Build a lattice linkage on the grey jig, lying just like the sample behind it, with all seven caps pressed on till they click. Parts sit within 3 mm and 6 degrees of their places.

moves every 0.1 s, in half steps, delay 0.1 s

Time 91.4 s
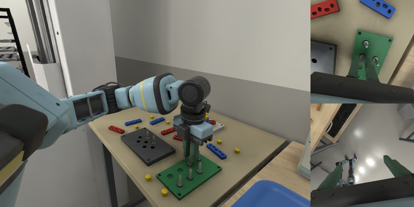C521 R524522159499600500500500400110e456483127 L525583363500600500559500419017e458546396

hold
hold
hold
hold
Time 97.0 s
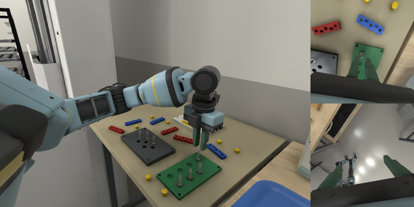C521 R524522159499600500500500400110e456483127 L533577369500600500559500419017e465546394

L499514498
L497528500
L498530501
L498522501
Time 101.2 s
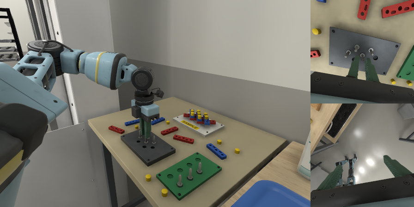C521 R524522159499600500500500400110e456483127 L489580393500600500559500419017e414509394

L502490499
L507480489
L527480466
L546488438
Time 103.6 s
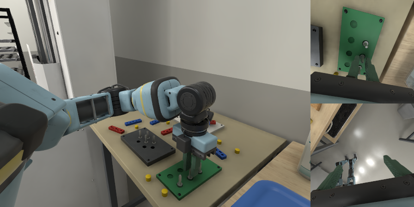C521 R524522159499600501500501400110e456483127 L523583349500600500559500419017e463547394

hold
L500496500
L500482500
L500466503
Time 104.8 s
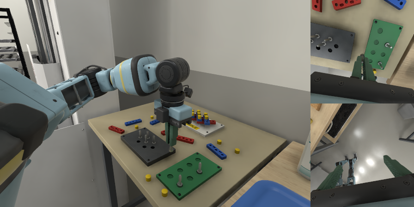C521 R524522159499600501500501400110e456483127 L508571368500600500559500419006e440529400

L448514569e416444484
L463528547
L481536525
L493536511
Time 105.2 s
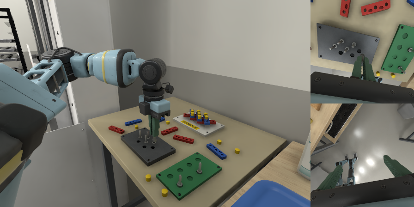C521 R524522159499600501500501400110e456483127 L497574383500600500559500419006e421515397

L498524501
hold
hold
L500500500
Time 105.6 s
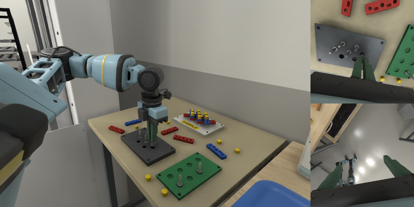C521 R524522159499600501500501400110e456483127 L496579384500600500559500419006e421515397

hold
L500502500
L500506500
L499512498
L499514498
L500514500
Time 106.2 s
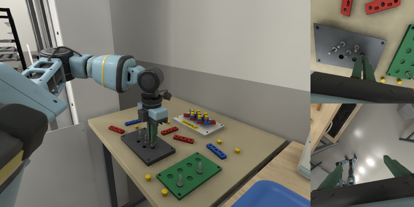C521 R524522159499600500500500400110e456483127 L496580384500600500559500419006e421515397

L500512500
hold
hold
hold
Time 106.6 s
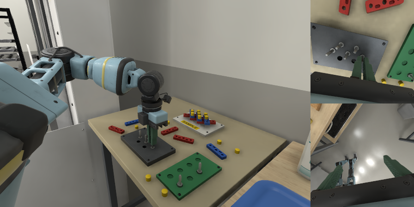C521 R524522159499600500500500400110e456483127 L496582384500600500559500419006e421515397

L500500500500500500511
hold
hold
hold
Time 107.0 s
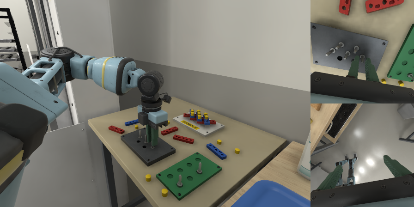C521 R524522159499600500500500400110e456483127 L496582384500600500559500419017e421515397

L500492500
L500480500
L504472492
L511474476
L524482450
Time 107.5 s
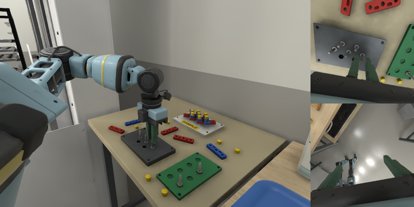C521 R524522159499600500500500400110e456483127 L496579384500600500559500419017e421515397

L538492422
L546500400
L548502393
L549500395
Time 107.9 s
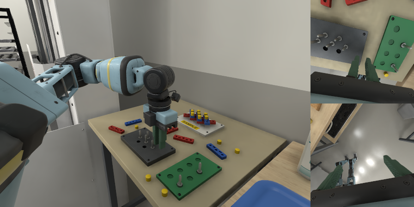C521 R524522159499600500500500400110e456483127 L503576369500600500559500419017e433523400

L547500399e619590483
L540502415
L527504441
L512504467
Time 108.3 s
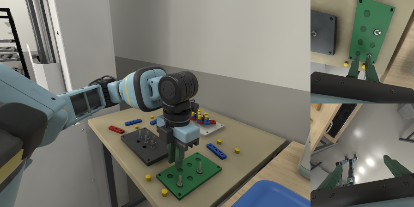C521 R524522159499600500500500400110e456483127 L513576348500600500559500419017e457542397

L506502488
hold
hold
hold
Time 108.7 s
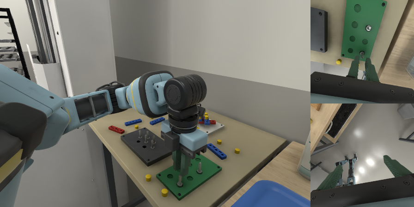C521 R524522159499600500500500400110e456483127 L515577343500600500559500419017e462545395

L500514500
L500526500
L498528501
L498522501
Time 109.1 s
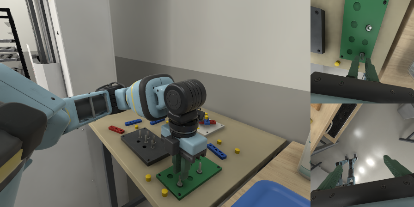C521 R524522159499600501500501400110e456483127 L515581343500600500559500419017e462545395

L499512498
L500506500500500500483
L500502500
hold
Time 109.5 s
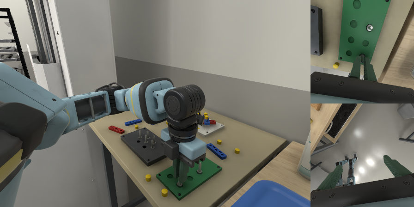C521 R524522159499600501500501400110e456483127 L515583343500600500559500419007e461546395

hold
L500496500
L500482500
L498464501
L493448511
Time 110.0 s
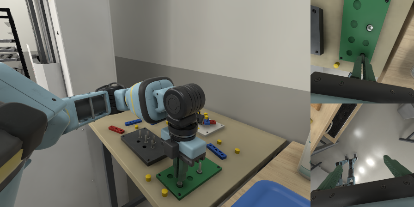C521 R524522159499600500500500400110e456483127 L515582343500600500559500419006e461545395

L487442526
L470458552
L451480577
L439494594
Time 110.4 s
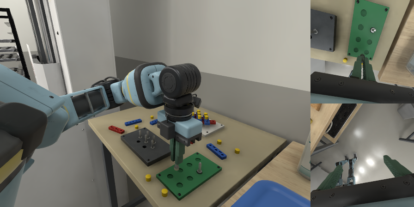C521 R524522159499600501500501400110e456483127 L511571349500600500559500419006e456540397

L435498602e357392503
L433500606e361400485
L433498606e376420473
L434498603e396440468
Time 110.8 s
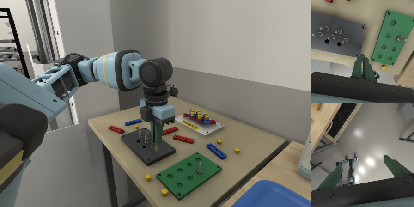C521 R524522159499600501500501400110e456483127 L498571370500600500559500419006e426519399

L437502598e416458467
L451514580
L465526556
L482536529
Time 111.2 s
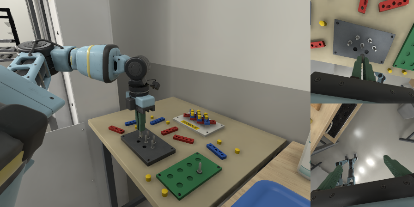C521 R524522159499600501500501400110e456483127 L484572390500600499559500419006e408509392

L493538511
L498526501
hold
hold
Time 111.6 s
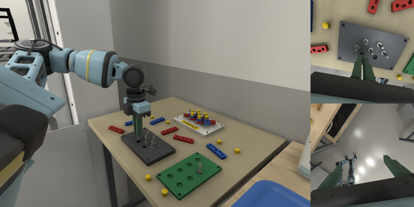C521 R524522159499600501500501400110e456483127 L482579394500600500559500419006e407508391

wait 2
L499500498
L499502498
L500504500
L500506500
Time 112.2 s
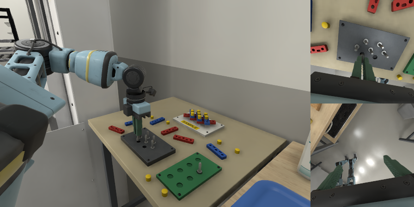C521 R524522159499600500500500400110e456483127 L482579394500600500559500419006e407508391

L500508500
L500506500
hold
hold
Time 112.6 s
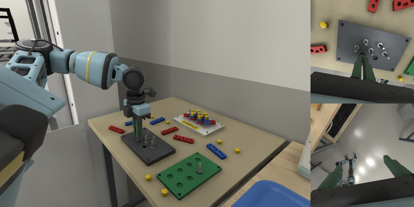C521 R524522159499600500500500400110e456483127 L482580394500600500559500419006e407509392

L500500500500500500511
hold
hold
hold
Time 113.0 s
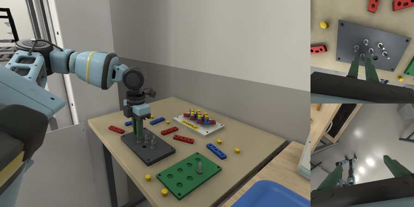C521 R524522159499600500500500400110e456483127 L482580394500600500559500419017e407509392

L500498500
L502490499
L506480495
L527480479
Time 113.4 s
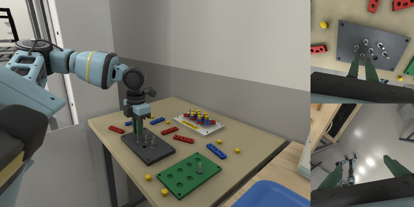C521 R524522159499600500500500400110e456483127 L482579394500600500559500419017e407508392

L552488459
L574496442e572542533
L585500430e591558535
L591500425e606574531
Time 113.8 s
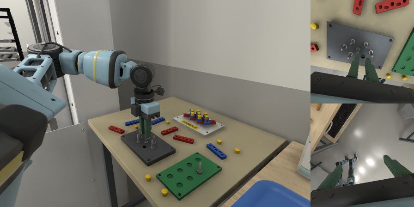C521 R524522159499600500500500400110e456483127 L492576386500600500559500419017e416513396

L593502427
L594500426
L591502425
L588500428
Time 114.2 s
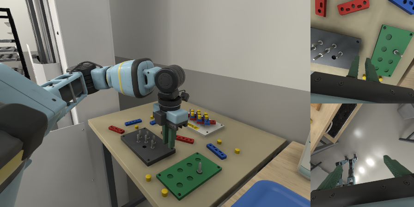C521 R524522159499600500500500400110e456483127 L512576371499600500559500419017e441531400

L582502433
L562502449
L539504469
L517504486
